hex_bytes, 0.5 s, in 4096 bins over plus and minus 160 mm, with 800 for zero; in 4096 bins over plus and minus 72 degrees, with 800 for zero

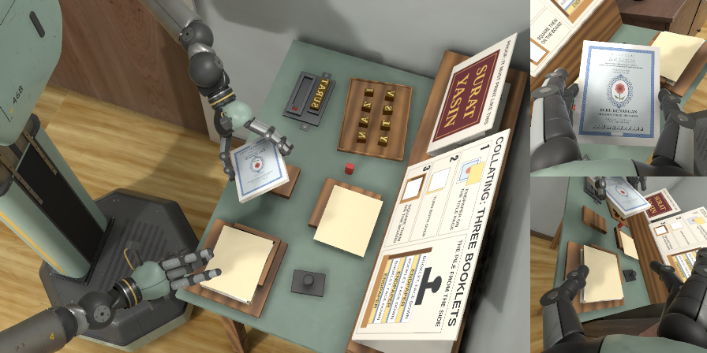R -198 1260 438, 75 31 58, 57 -74 -35, 91, tips 0 -55 145, 23 102 129, 0 54 147, -23 103 129. L -64 1239 652, 46 56 -69, -88 40 -25, 115, tips 0 68 145, 23 -78 145, 0 -64 147, -23 -78 146. Base. Camera 1413, -3 90 44, 100 4 0

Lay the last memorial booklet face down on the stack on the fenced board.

8A38708C28BD973A6F0008007448048008008008008CD8038008008009F28B67C67E9A62D6D350800800800800800800800800800800800800800800800
